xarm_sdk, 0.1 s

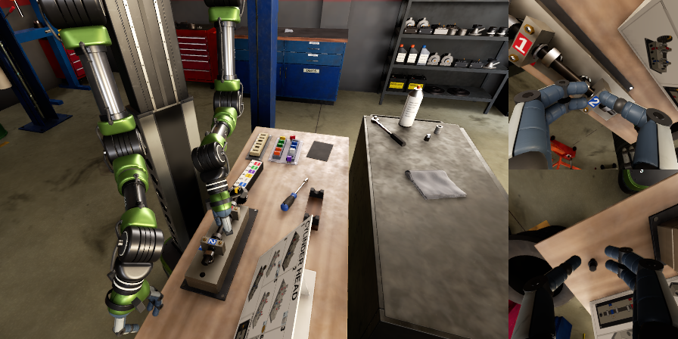R 498 -425 909, -1 1 -100, -21 98 1, 35, tips 0 -27 146, 12 25 147, -12 25 147. L 444 -124 954, 0 -1 -100, 94 -34 0, 14, tips 0 16 130, 12 -16 131, -12 -14 130. Base. Camera 907 -402 1599, -59 52 -62, 68 73 -2
right.set_servo_cartesian([498.1, -424.8, 909.1, 179.5, -0.4, -168.1])
right.set_gripper_position(233)
right.move_thumb(0.0, -26.6, 145.6)
right.move_index(11.5, 25.1, 146.7)
right.move_middle(-11.5, 25.0, 146.7)
left.set_servo_cartesian([443.6, -124.1, 954.5, 179.9, 0.3, 70.3])
left.set_gripper_position(92)
left.move_thumb(0.0, 15.9, 129.8)
left.move_index(11.5, -15.5, 131.0)
left.move_middle(-11.5, -14.2, 130.2)
base.move(0.0, 0.0, 0.0)

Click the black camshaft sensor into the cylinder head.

right.set_servo_cartesian([548.5, -418.3, 883.9, 180.0, -0.3, -180.1])
right.set_gripper_position(234)
right.move_thumb(0.0, -27.1, 145.8)
right.move_index(11.5, 25.2, 146.6)
right.move_middle(-11.5, 25.1, 146.6)
left.set_servo_cartesian([424.3, -50.0, 955.7, 180.0, 0.3, 86.3])
left.set_gripper_position(91)
left.move_thumb(0.0, 15.8, 129.8)
left.move_index(11.5, -15.7, 131.1)
left.move_middle(-11.5, -13.8, 130.5)
base.move(0.2, -0.1, 0.0)
